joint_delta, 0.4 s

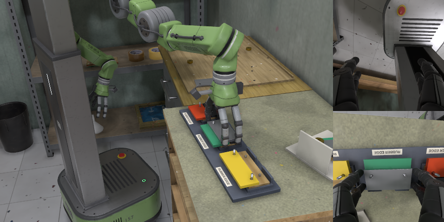R joints 87 29 34 37 136 125 -23, 109 -752 910, 0 0 -100, 31 95 0, 110, tips 18 -64 147, 18 62 147, -18 62 147, -18 -63 146. L joints -6 -32 14 64 159 83 -110, 59 188 552, -42 0 -91, 0 -100 0, 126, tips 18 74 147, 18 -74 147, -18 -74 147, -18 74 147. Torso joints 747. Base. Camera -452 -1395 1465, 44 74 -50, 84 -53 -5

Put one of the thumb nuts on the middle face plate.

R500498509500494510494503t500499500i500502500m500503500r500499500 L501500500500500500500500 B500500500
